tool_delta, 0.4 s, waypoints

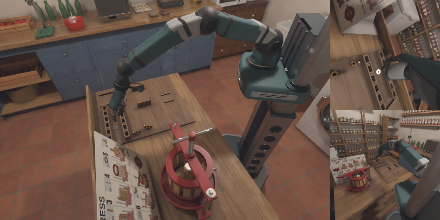R -237 633 631, 5 93 36, -71 29 -64, 0, tips 33 78 94, 29 110 122, 5 40 64. Base. Camera 774, -3 71 70, 100 5 0

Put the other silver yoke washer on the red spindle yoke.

R452510560504496497500t500500500i500500500m500500500 B500500500
